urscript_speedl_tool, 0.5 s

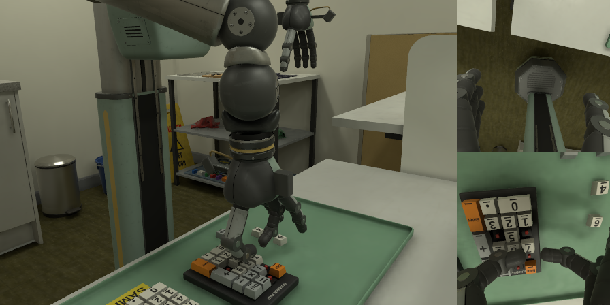R 37 287 495, 5 100 5, 63 -7 77, 16, tips 0 -18 129, 23 95 136, 0 16 130, -23 89 139. L 177 51 1041, 0 100 0, -53 0 -85, 126, tips 0 76 145, 23 -74 147, 0 -74 147, -23 -74 147. Base. Camera 327, 0 27 96, 100 2 0

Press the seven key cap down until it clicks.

speedl(in_tool([0.000, 0.016, 0.020, 0.00, 0.00, 0.00]), a=5) # right
rq_move(219) # right
set_thumb([0.000, 0.000, 0.000]) # right
set_index([0.000, 0.008, -0.009]) # right
set_middle([0.000, 0.000, 0.000]) # right
set_ring([0.000, 0.010, -0.007]) # right
speedl(in_tool([0.000, 0.000, 0.000, 0.00, 0.00, 0.00]), a=5) # left
rq_move(0) # left
set_thumb([0.000, 0.000, 0.000]) # left
set_index([0.000, 0.000, 0.000]) # left
set_middle([0.000, 0.000, 0.000]) # left
set_ring([0.000, 0.000, 0.000]) # left
set_base([0.000, 0.000, 0.000])
